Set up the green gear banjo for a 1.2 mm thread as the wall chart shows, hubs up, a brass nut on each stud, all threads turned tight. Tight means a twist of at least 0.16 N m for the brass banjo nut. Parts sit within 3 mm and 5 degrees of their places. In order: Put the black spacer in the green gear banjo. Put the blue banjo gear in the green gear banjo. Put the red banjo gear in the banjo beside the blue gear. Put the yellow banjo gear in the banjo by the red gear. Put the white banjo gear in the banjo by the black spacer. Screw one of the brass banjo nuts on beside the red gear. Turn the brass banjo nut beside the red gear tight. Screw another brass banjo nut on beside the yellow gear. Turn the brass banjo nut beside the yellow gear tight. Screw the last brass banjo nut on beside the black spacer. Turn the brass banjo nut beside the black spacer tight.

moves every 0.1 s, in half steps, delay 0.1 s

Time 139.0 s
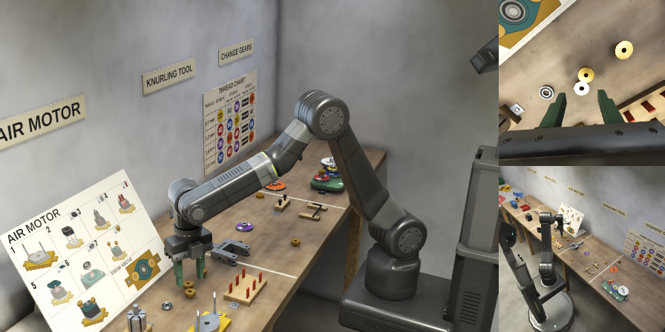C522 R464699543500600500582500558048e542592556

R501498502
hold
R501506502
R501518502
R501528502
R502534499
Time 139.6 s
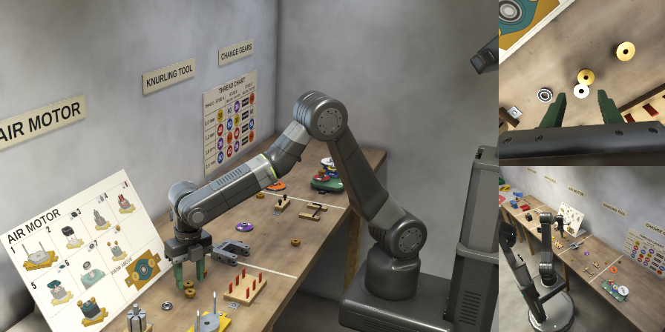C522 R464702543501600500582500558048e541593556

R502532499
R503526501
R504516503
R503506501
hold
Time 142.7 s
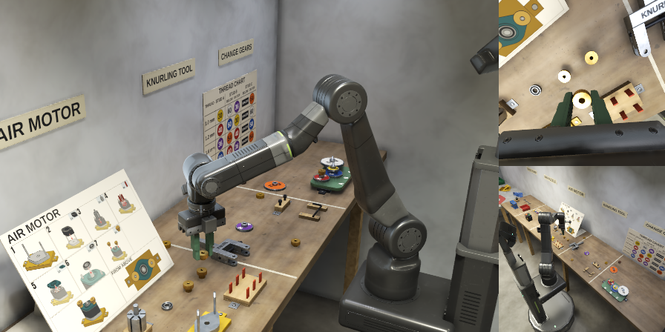C522 R473685555500600500581500558027e553585563

R557490592500486500500
R557496592502478499500
R557498592502468499500
R557498592500460500500
R557498592500458500500
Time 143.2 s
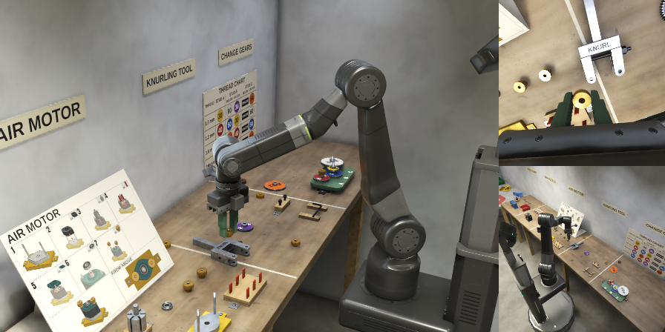C522 R488684580500600500567500574027e566578574

R557498592502456499500
R557500592502454499500
R557500592502454499500
R557498592502454499500
R557498592500454500500
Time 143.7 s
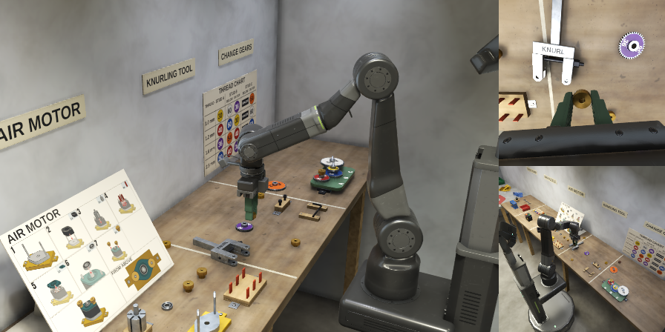C522 R504684606500600500530500596027e577575581

R557498592500456500500
R557500592502456499500
R555498593503454501500
R555498593503454501500
R555498593502454499500
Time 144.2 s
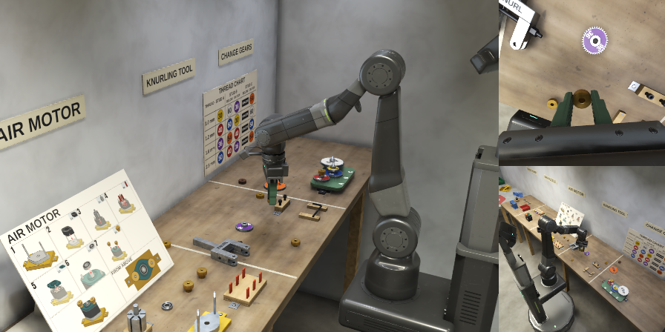C522 R518684629500600499491501600027e583574586

R555500593502454499500
R555500593502454499500
R555498593502454499500
R555498593502454499500
R555498593502456499500
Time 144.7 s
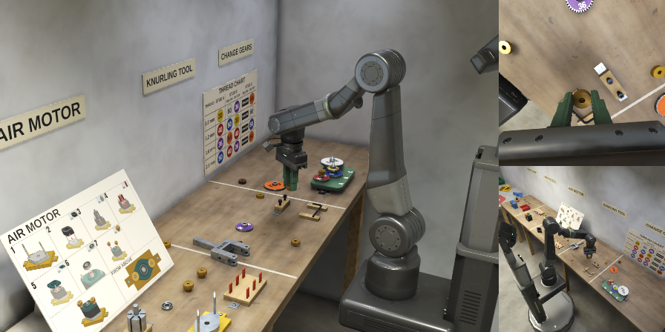C522 R535684657500600500445500584027e583575594

R555500593502456499500
R555500593500454500500
R555498593500454500500
R555498593502454499500
R555500593502454499500
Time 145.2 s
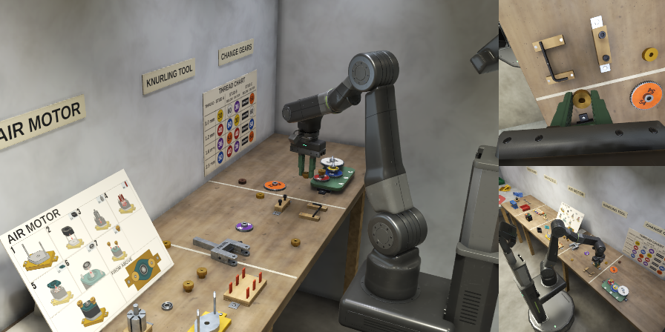C522 R551684682500600499415500553027e581578607

R554500591502454499500
R556498590502456499500
R556498590502456499500
R556500590500460500500
R555502588501468502500
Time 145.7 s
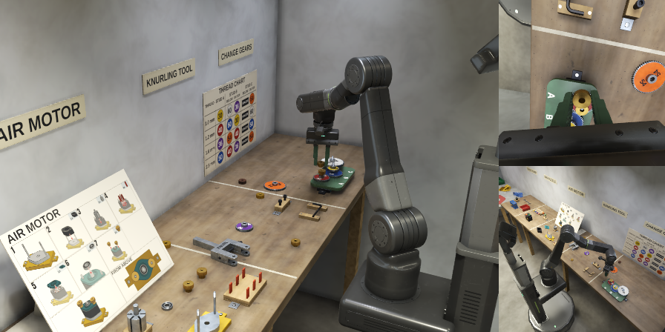C522 R566684708500600500401500513027e582584625

R553504585503476501500
R549504578502484499500
R538508561502492499500
R526512538
R511506517
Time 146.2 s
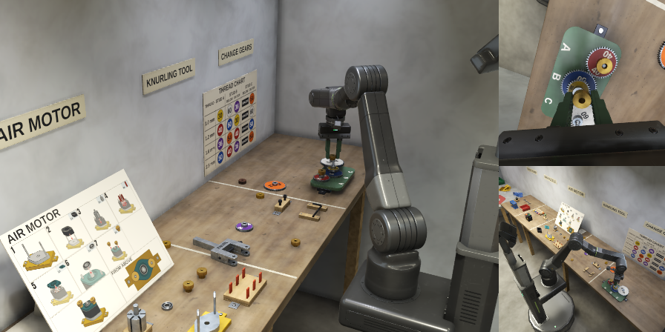C522 R579686729500600500400500497027e585594642

R504500503500500500500
R501498497
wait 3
R498498496
R497498495
hold
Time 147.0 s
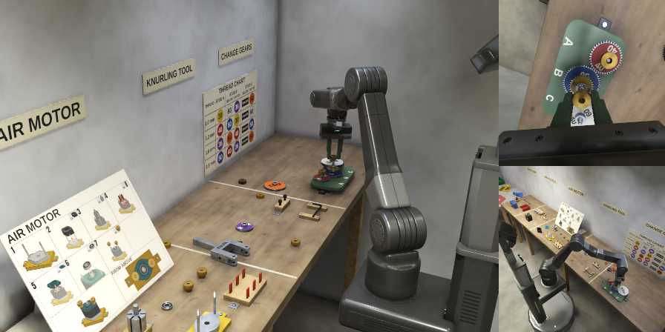C522 R580687731500600500400500496027e585595644

hold
hold
R503502496
R503506496
R503512496
R501516497
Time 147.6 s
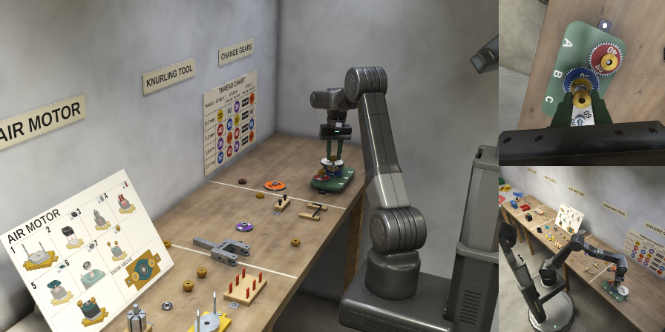C522 R580688730500600500400500496027e585595644

R501514497
R501512497
hold
R501514497
hold
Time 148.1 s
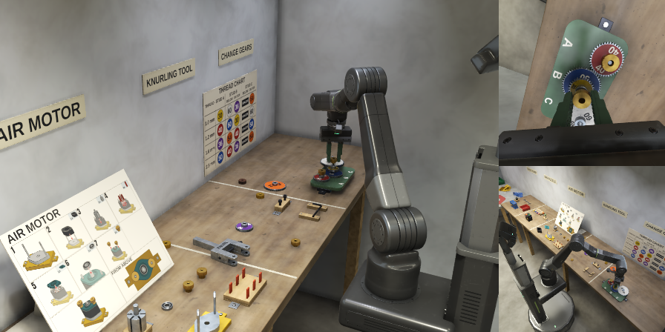C522 R580689730500600500400500496027e585596644

hold
R501502497
R501494497
R501484497
R500480496
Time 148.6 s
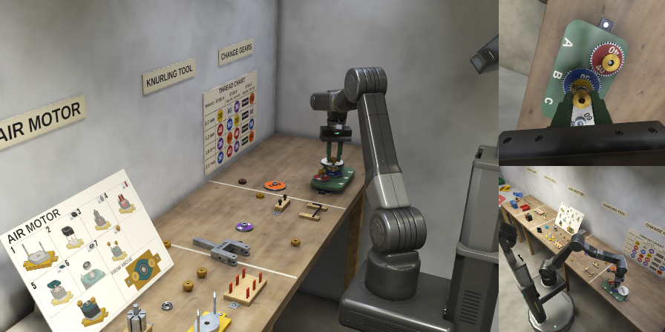C522 R580689730500600500400500496027e585596644

R499486498
hold
R501498497
hold
hold
